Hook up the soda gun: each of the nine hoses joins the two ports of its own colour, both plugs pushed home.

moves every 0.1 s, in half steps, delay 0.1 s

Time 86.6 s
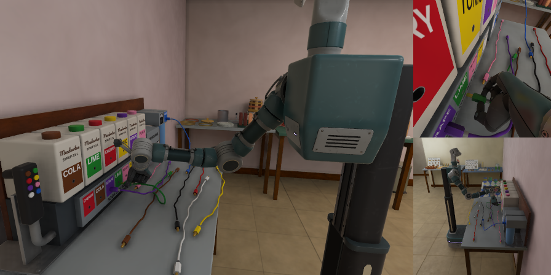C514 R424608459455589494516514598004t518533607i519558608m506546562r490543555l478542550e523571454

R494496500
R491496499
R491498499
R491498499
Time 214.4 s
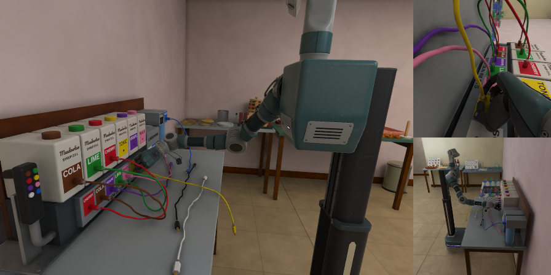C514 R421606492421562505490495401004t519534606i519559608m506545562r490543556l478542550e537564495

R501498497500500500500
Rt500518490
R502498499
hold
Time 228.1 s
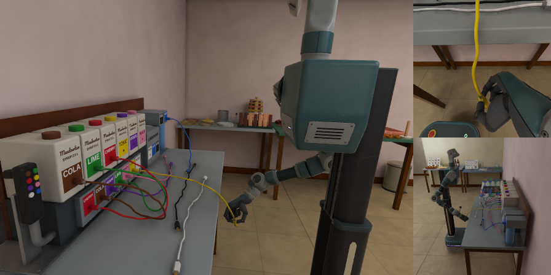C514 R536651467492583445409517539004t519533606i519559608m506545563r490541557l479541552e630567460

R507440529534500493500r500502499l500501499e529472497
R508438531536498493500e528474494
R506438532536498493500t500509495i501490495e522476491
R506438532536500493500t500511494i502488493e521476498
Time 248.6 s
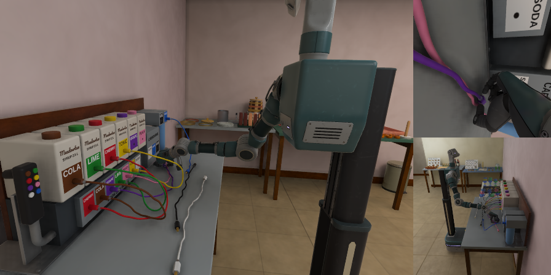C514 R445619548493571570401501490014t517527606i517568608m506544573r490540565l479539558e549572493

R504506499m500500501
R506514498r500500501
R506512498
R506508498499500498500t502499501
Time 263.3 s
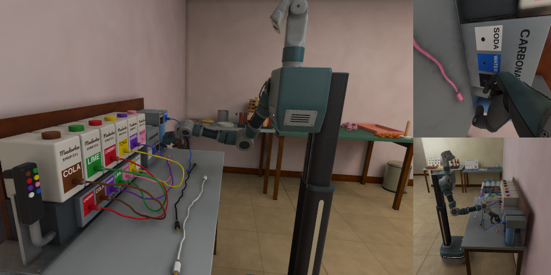C514 R447602581496570571400501494017t517525607i517569608m506544574r490540566l479539559e554576544

R493520516497512503500
R498508507
R502502499
hold
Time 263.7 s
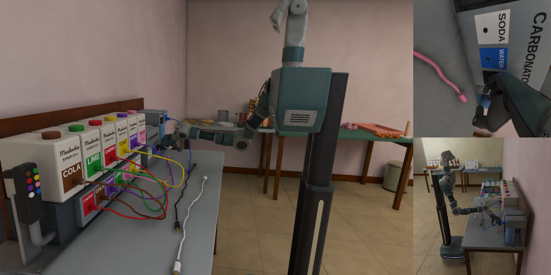C514 R446605583499571570400499500017t517525607i517569608m506544574r490540566l479539559e552576542

hold
R501514502500496500500
R500528504498494501500
R500542506498492501500
R499548509498490501500
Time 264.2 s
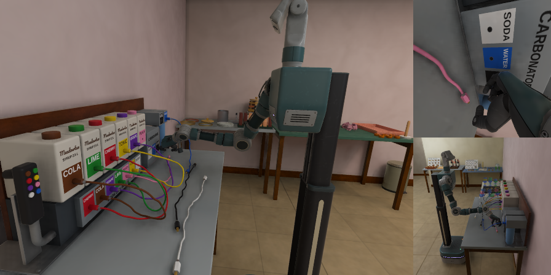C514 R445609584497572570400499497017t517525607i517569608m506544574r490540566l479539559e553576543

R500544506
R501534504498496501500
R500524500
R502514499
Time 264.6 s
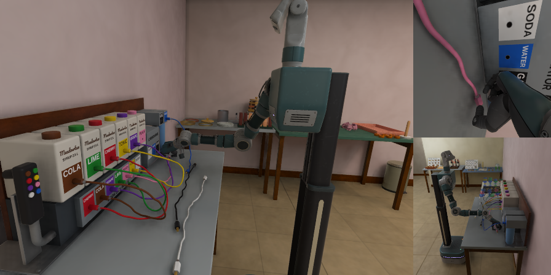C514 R445619586494573568400499492017t517525607i517569608m506544574r490540566l479539559e553576543

R501506497
hold
hold
Rt500503500i500497500
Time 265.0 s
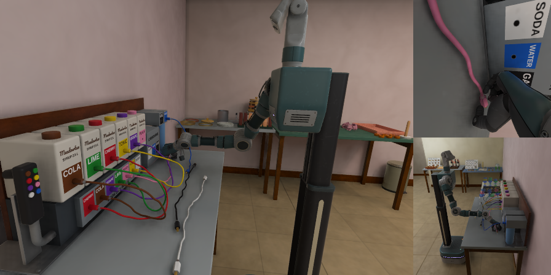C514 R445620586494573568400499492017t517525606i517569608m506544574r490540566l479539559e553576543

Rt501505500i501495500
hold
Ri501495500
Ri500495500
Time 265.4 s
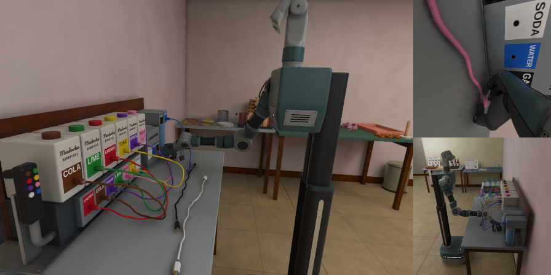C514 R445620586494573568400499492010t518529606i518564608m506544574r490540566l479539559e553576543

Rt500502500i500495500
R501500497t500503500i500495500
Rt500503500i501495500
Rt500502499i500497499
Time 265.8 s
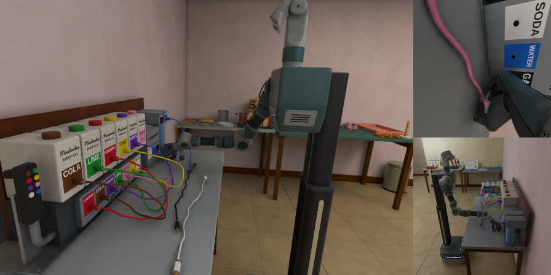C514 R445620585494573568400499492005t517531607i518559608m506544574r490540566l479539559e552576543

Rt501510495i502490494m500500498r500500498l500500498
Rt502517490i503484489m500500497r500500497
Rt502519489i504482487m500500497r500500497l501500497
Rt502520489i504480487m500500497r500500497
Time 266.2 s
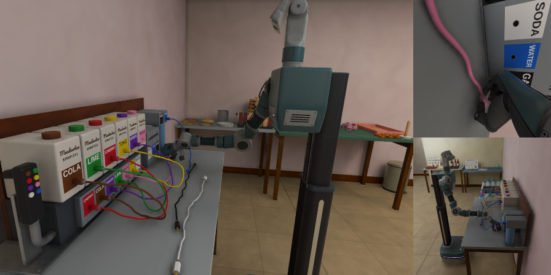C514 R445620586494573568400499492004t518533606i519559608m506544571r490540563l479539557e552576543

Rm500500497r500500497l501501498
Rm500500497r500500497l501501498
Rt503520488m500500497r500500497l500500498
R502498499i505480486m500500497l500500498
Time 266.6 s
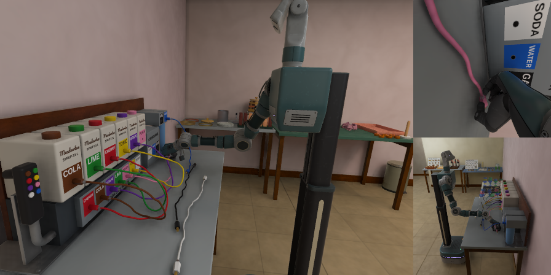C514 R445620585494573568400499492004t518533607i518559608m506544567r490540559l479540554e553576543

R502486499m500500497r500501497l500500498
R502470499502500499500t502518489i504481487m500500497l500501498
R504446494504498500500t501514492i503485490m500500497l500501498
R506428487506492500500t500509495i502489494m500501498r500501498
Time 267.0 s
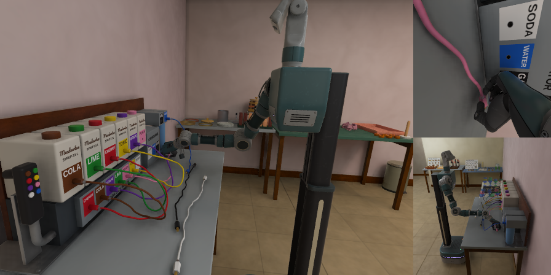C514 R445614585493572569400499491004t518533606i519559609m506544563r490541557l478541552e554575544

R512418474514482497500l500501499
R515416462520474497500r499502499
R518420457522472496500t501510495i503488493
R518420457522470496500t501512494i503486492
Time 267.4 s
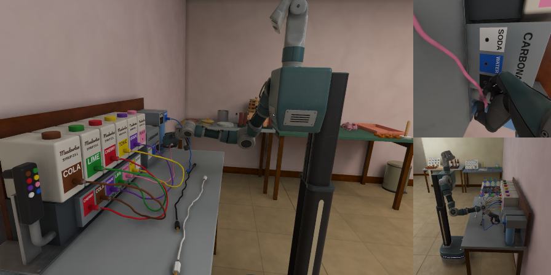C514 R448594577480561577404504472004t518533606i520559609m506545562r490543556l478542551e560573551

R517420459524470495500t501514493i503484490
R517420459525470497500t502516491i502483488
R516422458522470496500t502518490i504481487
R518422459522470496500t502520488i505480485
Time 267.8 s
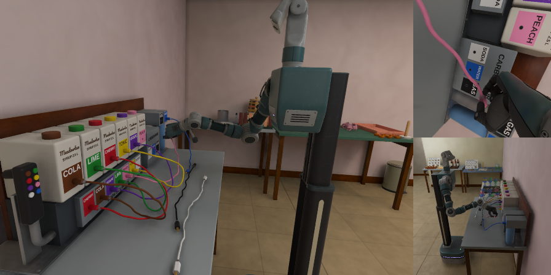C514 R450577569464548580413514452004t518533607i518559609m506545562r490543556l478542551e565568560

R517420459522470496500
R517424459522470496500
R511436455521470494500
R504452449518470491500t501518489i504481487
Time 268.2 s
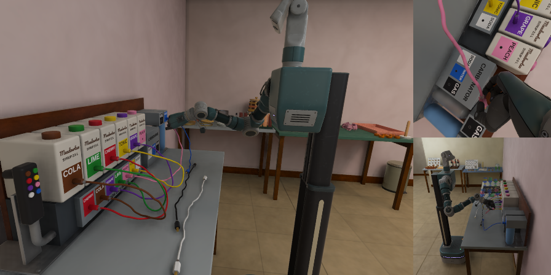C514 R453563561449537577425524439004t518533607i518559609m506545562r490543556l478542551e566559569

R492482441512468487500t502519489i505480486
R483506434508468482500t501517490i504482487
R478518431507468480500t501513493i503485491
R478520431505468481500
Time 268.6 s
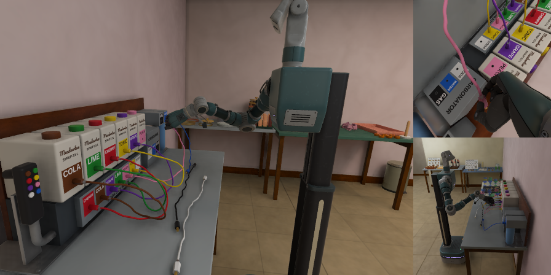C514 R448563545435539565448539424004t518533607i518559609m506545562r490543556l478542551e559555570

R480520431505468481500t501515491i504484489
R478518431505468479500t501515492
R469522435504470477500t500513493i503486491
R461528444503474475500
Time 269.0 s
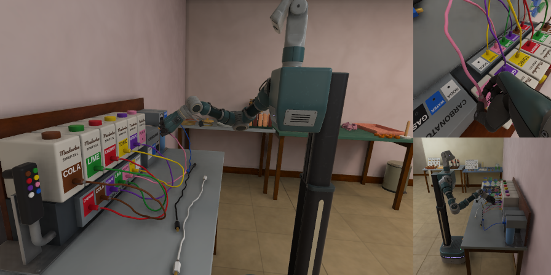C514 R443568532429547552471548417004t518533607i518559609m506545562r490543556l478542551e548553567

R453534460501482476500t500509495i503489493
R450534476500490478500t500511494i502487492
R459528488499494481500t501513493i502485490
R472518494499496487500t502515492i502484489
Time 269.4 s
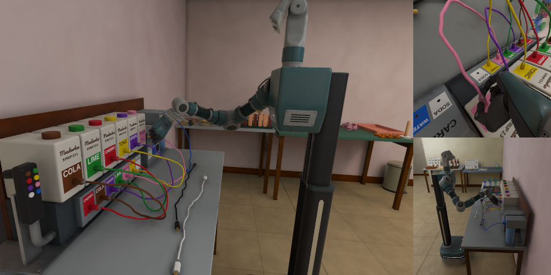C514 R432576526433559546488552416004t518533607i518559609m506545562r490543556l478542551e535552559

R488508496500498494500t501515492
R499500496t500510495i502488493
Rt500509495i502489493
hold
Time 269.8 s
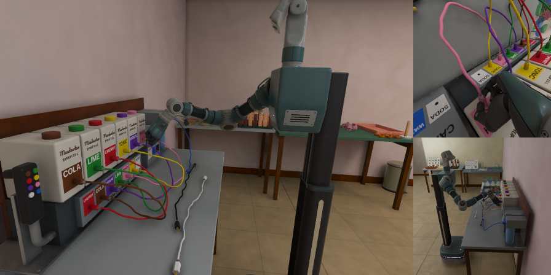C514 R431577526434560545490552415004t518533607i518559609m506545562r490543556l478542551e533551558

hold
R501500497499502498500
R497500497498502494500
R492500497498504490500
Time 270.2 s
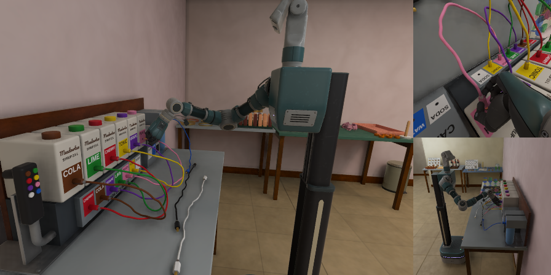C514 R430577526436562545490552415004t518533607i518559609m506545562r490543556l478542551e532551557

R490500495
R490498497
R492498501
R493496498500496506500
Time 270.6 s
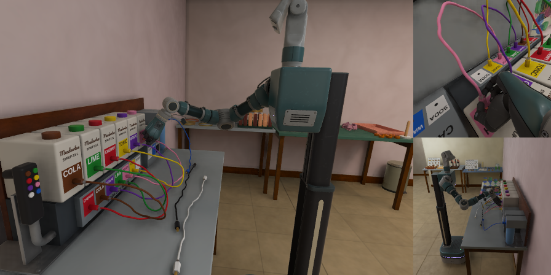C514 R428577526438564546490552415004t518533607i518559609m506545562r490543556l478542551e529550555

R494494496502492510500
R493492498503492514500t500512494i503487492
R489494500502492516500t500514493i503485491
R488494502502490516500t500516491i503483489
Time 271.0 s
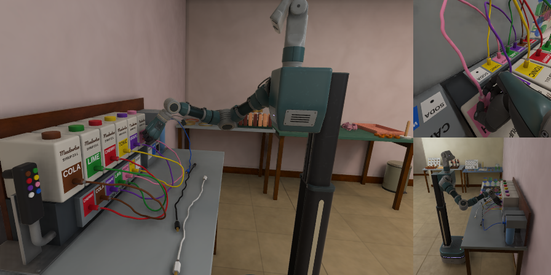C514 R426576526429556542491552415004t518533607i520558608m506545562r490543556l478542551e531551556

R492496501502492510500t501518490i503481487
Rt501520488i503480485
hold
hold
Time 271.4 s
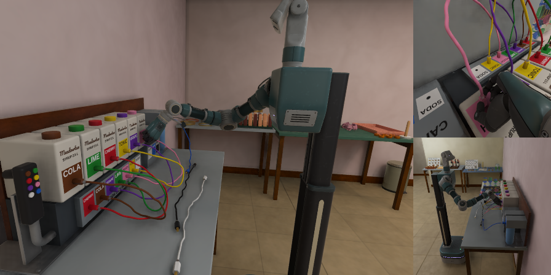C514 R425576526427554541492552415004t518533607i518559608m506545562r490543556l478542551e533551557

hold
R491492499500500504500
R485492501
R482490503
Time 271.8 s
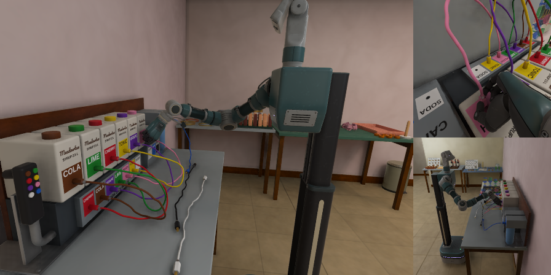C514 R424576526426554540491552415004t520533607i518559608m506545562r490543556l478542551e532552557

R478490504
R482494505
R487494505
R491494504
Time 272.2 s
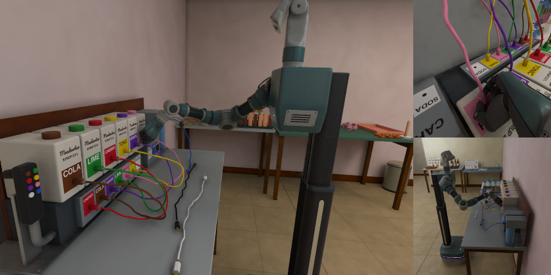C514 R422576526426554540491552415004t520533607i518559608m506545562r490543556l478542551e530551556

hold
hold
R491494504
R487496505
hold
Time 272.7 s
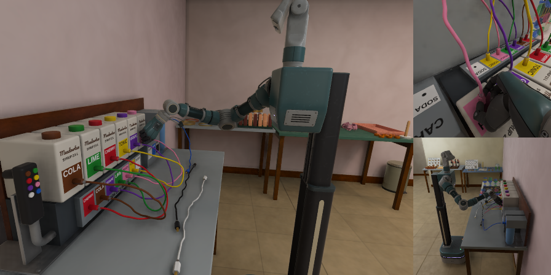C514 R422576526426554540491552415004t520533606i518559607m506545562r490543556l478542551e530551555

hold
R495500504t499515492i503484491
R503504503t500505498i501494498
Rt500499500i500501500
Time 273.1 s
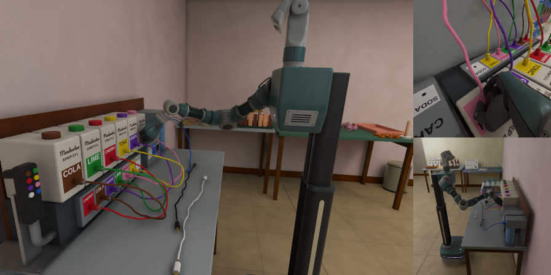C514 R422576526425553540491552415004t520533607i519559608m506545562r490543556l478542551e531551556

R507502502t500498500
R521490492t500497501i499502500
R538476481498502501500t500497500i499502500e516508509
R552464478490510497500t499495501i499507500m500499502r500499501l500499501
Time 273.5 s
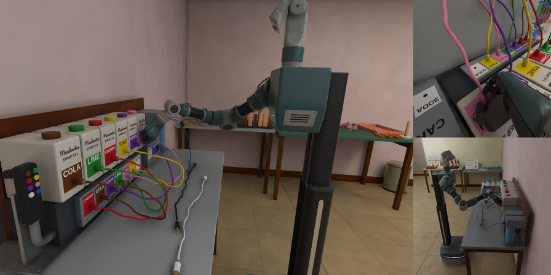C514 R426574524426553541490551415008t519530607i518561608m506545562r490543556l478542551e533552557

R554466484483518494500t498495500i499508500m500499506r500499502
R540476493478524493500r500500505l500499504
R526486501477526492500m500500506r500499504
R519488505476526492500m500500506r500499506l501499506
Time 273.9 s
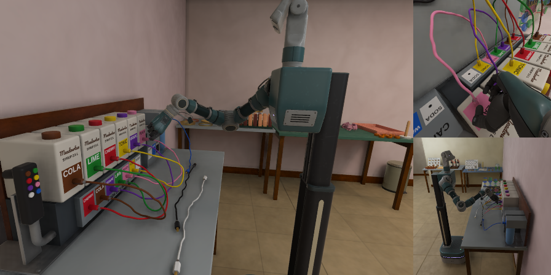C514 R435569523437565543476537410017t518525607i517569608m506544570r490541560l478540555e536553559

R522488507476526492500m500500505
R524486506476528492500r500499505l501499504
R524486506476528492500r500500502
R524490506476526492500m500500501r500500502
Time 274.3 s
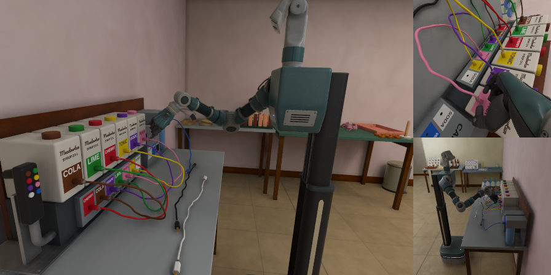C514 R440567525449575542462523411017t518524607i517569608m506544574r490540565l479539559e538555559

R524490508476526492500
R525492510476526492500
R527496509476526492500
R530500510476528492500
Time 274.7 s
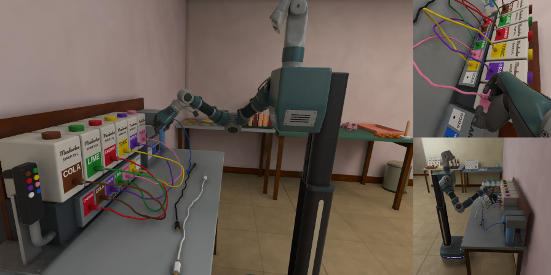C514 R446566527461585535445509417017t518524607i517569608m506544574r490541566l479539559e542557560

R530502512477528490500
R530502512477526492500
R530502512476526492500
R532502511476526492500e525518499
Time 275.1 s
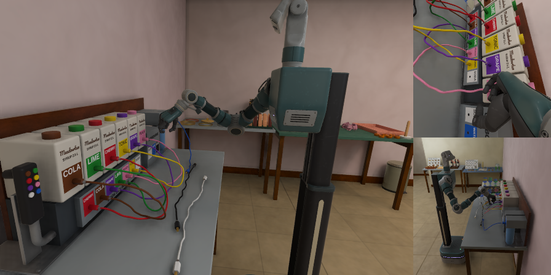C514 R452567530474593525430499429017t518524607i517569608m506544574r490541566l479539559e547559561

R532502511476526492500
R531502509476526492500
R530500512476526492500
R530502512476526492500
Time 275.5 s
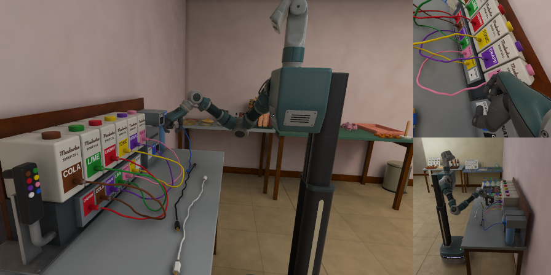C514 R460567533484598509415491448017t518524607i517569608m506544574r490541566l479539559e553563561

R533504513477528492500
R533504513477528490500
R530502512476526492500
R530502512476526492500
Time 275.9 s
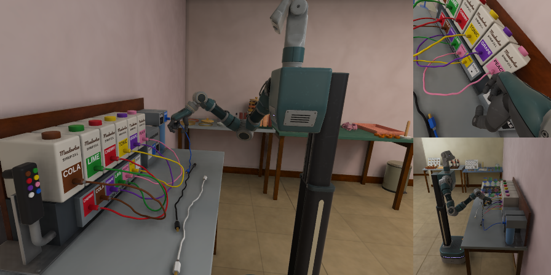C514 R466568535490599495407489465017t518524607i517569608m506544574r490541566l479539559e560566561

R533502513476526492500
R533504513476526492500
R532504511476526492500
R532504511476526492500
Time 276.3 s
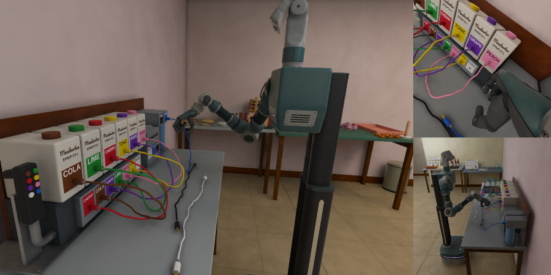C514 R473569538493597478401490487017t518524607i517569608m506544574r490541566l479539559e568570559

R533508513477526492500
R533520513477526492500e536522476
R528538511477524492500
R517570504483518494500
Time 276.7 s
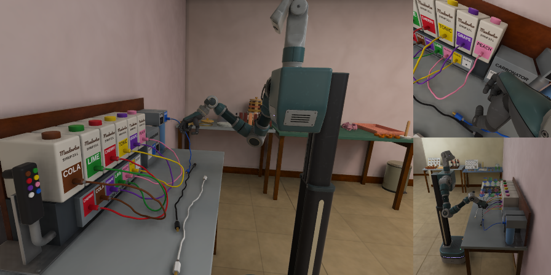C514 R480575540493592460400497509017t518524607i517569608m506544574r490541566l479539559e576575554

R507596502490512497500
R504606499495508498500
R501606497495506498500
R501592497496504500500
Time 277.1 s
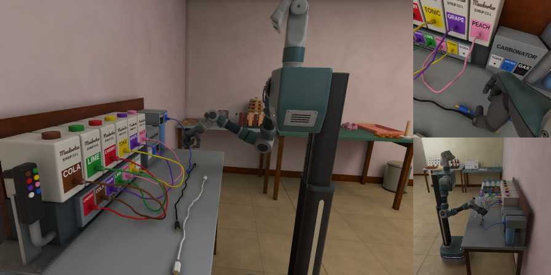C514 R480596540493589456401499515017t518524607i517569608m506544574r490541566l479539559e584580545

R502574499497504499500
R502554499497504499500
R501536497
R501516497500502500500
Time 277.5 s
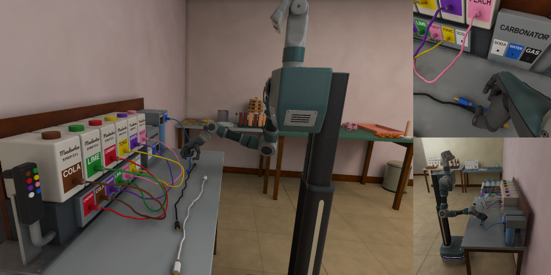C514 R480609540492588454402500517017t518524607i517569608m506544574r490541566l479539559e587582541

hold
R502498499
hold
R500500496
R499506485
R496514474e496510478
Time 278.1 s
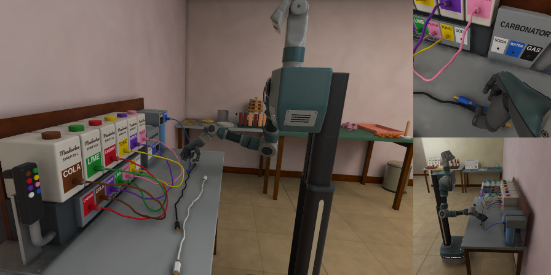C514 R480610540492589454402500518017t518524607i517569608m506544574r490541566l479539559e587582540

R492522462
R491530459501502502500
R493532466
R498530479
